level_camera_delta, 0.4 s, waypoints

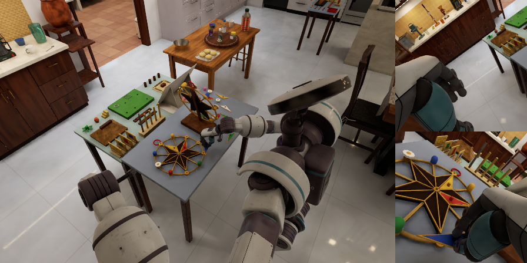R 43 1199 1053, -3 100 1, -87 -3 49, 1, tips 22 48 153, 34 70 154, 9 69 154. L -346 750 409, -3 100 2, 79 3 -62, 50, tips 21 -23 153, 34 -93 155, 9 -93 155. Base. Camera 2085, -1 71 70, 100 2 0

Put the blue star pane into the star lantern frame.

R378511452499474501499t501510497i499495499m499496499 L500500500500500500501t500500500i500500500m500500500 B500500500
